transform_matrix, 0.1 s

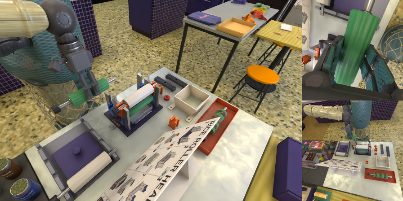R 533 -183 1052, 19 -5 -98, -96 21 -20, 45. Base. Camera 914 -417 1432, -32 60 -73, 86 51 5
matrix: -0.214 -0.958 0.193 0.533 -0.977 0.209 -0.049 -0.183 0.007 -0.199 -0.980 1.052; gripper: 0.045
base: 0.000 0.000 0.000

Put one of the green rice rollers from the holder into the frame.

matrix: -0.213 -0.943 0.254 0.553 -0.977 0.206 -0.055 -0.135 -0.001 -0.260 -0.966 1.067; gripper: 0.035
